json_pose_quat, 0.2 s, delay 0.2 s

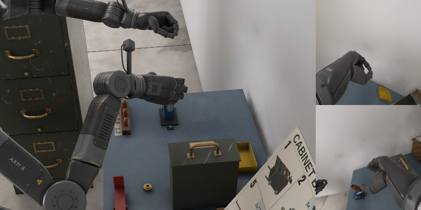R 530 -37 329, 28 81 -51, 92 -39 -10, 54, tips 15 12 124, 21 82 125, 4 81 125, -12 83 122, -27 84 110. L 602 263 286, 47 -83 -31, -88 -44 -17, 0, tips 16 -39 121, 18 -53 121, 6 -44 73, -10 -40 64, -21 -39 58. Base. Camera 355 -1179 1185, 10 77 -63, 99 -15 -3
{"right": {"position": [0.530, -0.037, 0.329], "rotation": [0.311, -0.737, -0.459, -0.386], "gripper": 0.054, "thumb": [0.015, 0.012, 0.124], "index": [0.021, 0.082, 0.125], "middle": [0.004, 0.081, 0.125], "ring": [-0.012, 0.083, 0.122], "little": [-0.027, 0.084, 0.110]}, "left": {"position": [0.602, 0.263, 0.286], "rotation": [0.250, 0.661, -0.465, 0.533], "gripper": 0.000, "thumb": [0.016, -0.039, 0.121], "index": [0.018, -0.053, 0.121], "middle": [0.006, -0.044, 0.073], "ring": [-0.010, -0.040, 0.064], "little": [-0.021, -0.039, 0.058]}, "base": [0.000, 0.000, 0.000]}

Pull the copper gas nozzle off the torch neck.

{"right": {"position": [0.544, 0.041, 0.328], "rotation": [0.252, -0.747, -0.514, -0.337], "gripper": 0.055, "middle": [0.004, 0.082, 0.125], "ring": [-0.012, 0.082, 0.122], "little": [-0.027, 0.085, 0.110]}, "left": {"position": [0.568, 0.211, 0.321], "rotation": [0.259, 0.693, -0.546, 0.393], "gripper": 0.015, "thumb": [0.015, -0.025, 0.125], "index": [0.015, -0.068, 0.125], "middle": [0.006, -0.044, 0.075], "ring": [-0.010, -0.040, 0.066], "little": [-0.021, -0.039, 0.059]}}
